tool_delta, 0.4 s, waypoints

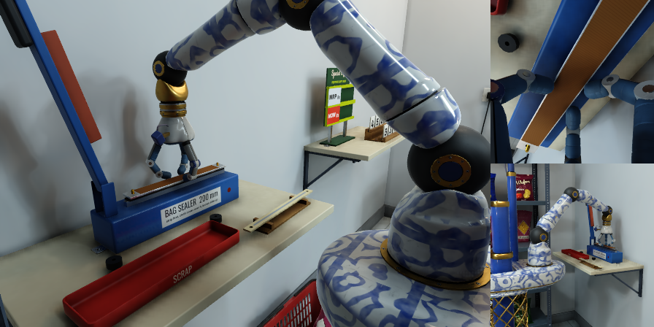R -164 252 731, 0 100 -1, -77 0 64, 35, tips 0 -31 133, 19 12 132, -19 12 132. Base. Camera 1194, 0 29 96, 100 1 0

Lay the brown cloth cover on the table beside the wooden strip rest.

R500499475500500500496t500502498i499497499m501497499 B500500500
